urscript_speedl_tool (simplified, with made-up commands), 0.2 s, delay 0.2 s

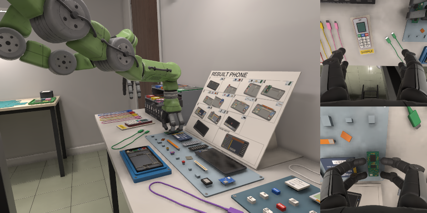R 39 288 879, 0 100 0, -36 0 93, 29, tips 18 -23 131, 18 22 130, -18 22 131, -18 -23 131. L -145 130 998, 0 100 0, 36 0 -93, 126, tips 18 74 147, 18 -74 147, -18 -74 147, -18 74 147. Base. Camera 303, -1 19 98, 100 5 0

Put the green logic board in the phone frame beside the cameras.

right: speedl(in_tool([0.002, 0.004, 0.006, 0.00, 0.00, 0.00]), a=5)
right: rq_move(196)
right: set_thumb([0.000, 0.000, 0.000])
right: set_index([0.000, 0.000, 0.000])
right: set_middle([0.000, 0.000, 0.000])
right: set_ring([0.000, 0.000, 0.000])
left: speedl(in_tool([0.000, 0.000, 0.000, 0.00, 0.00, 0.00]), a=5)
left: rq_move(0)
left: set_thumb([0.000, 0.000, 0.000])
left: set_index([0.000, 0.000, 0.000])
left: set_middle([0.000, 0.000, 0.000])
left: set_ring([0.000, 0.000, 0.000])
set_base([0.000, 0.000, 0.00])
